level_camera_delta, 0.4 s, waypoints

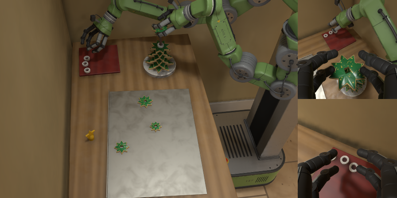R -267 1052 1162, -62 65 -45, -58 0 81, 35, tips 18 -26 146, 18 26 146, -18 25 146, -18 -25 146. L 53 884 1106, -69 65 33, 44 0 90, 36, tips 18 27 146, 18 -25 145, -18 -33 147, -18 33 147. Base. Camera 2013, 1 78 63, 100 -1 0

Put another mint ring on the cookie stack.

R472534502500501501500t500500500i500500500m500500500r500500500 L501505531500503501499t500500500i500500500m500507499r500492499 B500500500
